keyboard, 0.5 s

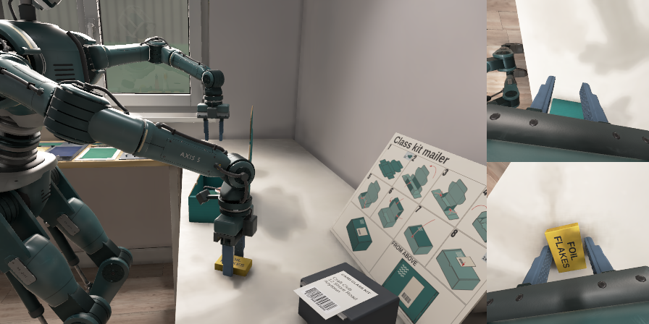R -12 429 672, -1 100 -1, 35 1 94, 52. L -101 289 1268, 1 100 0, 100 -1 -6, 40. Base. Camera 441, 1 29 96, 100 -2 0

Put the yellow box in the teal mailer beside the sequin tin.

R> x6
